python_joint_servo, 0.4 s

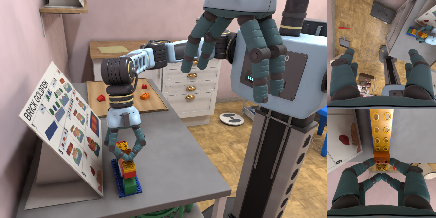R joints 81 25 -75 70 -93 84 61, 585 -86 114, 7 26 -96, -95 32 2, 25, tips 18 -20 130, 19 22 131, -19 5 126, -19 -5 126. L joints 127 6 -113 26 -57 115 -69, 559 166 405, 0 0 -100, 0 -100 0, 112, tips 19 66 131, 19 -66 131, -19 -66 131, -19 66 131. Torso joints 679. Base. Camera 837 367 511, -56 -69 -45, -79 61 4
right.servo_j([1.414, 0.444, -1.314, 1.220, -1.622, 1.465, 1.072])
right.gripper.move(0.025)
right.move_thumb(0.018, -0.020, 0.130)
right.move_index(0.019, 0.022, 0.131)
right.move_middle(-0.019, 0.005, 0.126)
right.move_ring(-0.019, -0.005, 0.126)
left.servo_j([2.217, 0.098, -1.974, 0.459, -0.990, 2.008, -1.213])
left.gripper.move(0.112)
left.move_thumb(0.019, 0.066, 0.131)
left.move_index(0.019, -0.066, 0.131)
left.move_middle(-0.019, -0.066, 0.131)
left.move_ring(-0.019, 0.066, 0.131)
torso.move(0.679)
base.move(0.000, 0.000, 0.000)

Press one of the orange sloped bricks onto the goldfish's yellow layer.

right.servo_j([1.414, 0.448, -1.311, 1.228, -1.620, 1.464, 1.076])
right.gripper.move(0.016)
right.move_thumb(0.017, -0.020, 0.130)
right.move_index(0.019, 0.023, 0.131)
right.move_middle(-0.019, 0.006, 0.126)
right.move_ring(-0.019, -0.004, 0.126)
left.servo_j([2.221, 0.100, -1.973, 0.463, -0.989, 2.008, -1.210])
